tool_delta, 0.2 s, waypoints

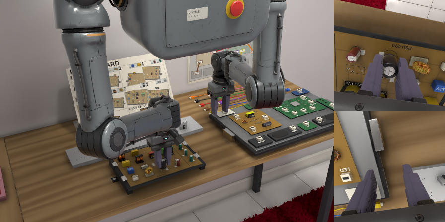R 192 747 1343, 0 100 0, -90 0 -45, 42. L -30 789 1067, 0 100 0, -89 0 -45, 23. Base. Camera 840, -1 49 87, 100 2 0

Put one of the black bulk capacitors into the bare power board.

R500500500500500499500 L499500508500500499477 B499500500
